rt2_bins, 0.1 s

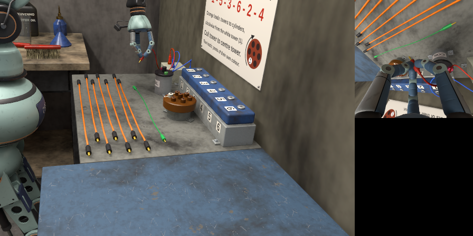R 485 124 182, 8 -32 -94, 83 55 -12, 6, tips 0 -9 145, 12 3 146, -12 4 146. Base. Camera 192 -1217 552, 30 86 -42, 95 -29 8

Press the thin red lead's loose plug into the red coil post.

0 131 134 129 134 117 122 255 128 128 128 128 128 128 128 128 128 128 128 128
